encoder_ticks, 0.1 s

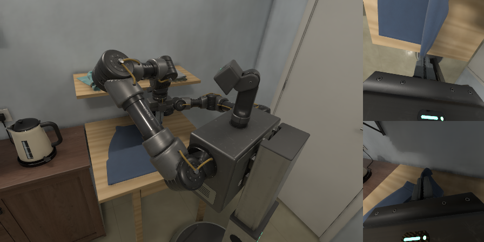R joints 73 25 -82 91 -16 -53 -87, 754 -77 958, 91 22 -36, 24 -97 0, 4. L joints 134 13 -100 114 -71 39 -6, 408 71 1102, -1 0 -100, -35 -94 0, 3. Torso joints 670. Base. Camera -195 595 1623, 56 -63 -54, -72 -69 7
2881,2328,1118,3079,1861,1444,1054,4,3568,2190,908,3342,1239,2492,1976,3,670,0,0,2048

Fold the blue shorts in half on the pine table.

2881,2326,1116,3077,1865,1445,1051,2,3567,2193,907,3345,1239,2491,1973,2,670,0,0,2048
